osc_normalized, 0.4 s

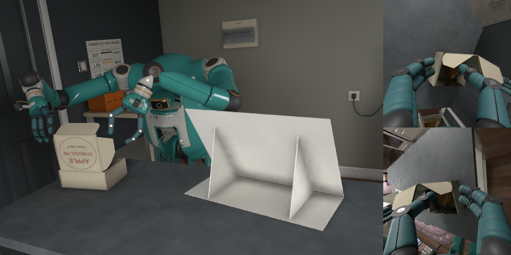R 602 -248 183, 38 47 -80, -18 -81 -56, 46, tips 0 -32 145, 12 31 146, -12 31 147. L 588 43 181, 42 -42 -80, 25 -80 55, 46, tips 0 32 146, 12 -31 147, -12 -31 147. Base. Camera 1510 636 471, -91 -33 -26, -32 94 -9

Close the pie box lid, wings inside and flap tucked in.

[0.161, 0.046, 0.034, 0.278, 0.343, -0.020, 0.36, 0.000, 0.024, 0.001, 0.000, -0.011, 0.001, 0.000, -0.021, 0.001, 0.164, -0.028, 0.028, -0.309, 0.314, 0.021, 0.36, 0.000, -0.017, -0.003, 0.000, 0.018, -0.004, 0.000, 0.020, -0.003, 0.000, 0.000, 0.000]
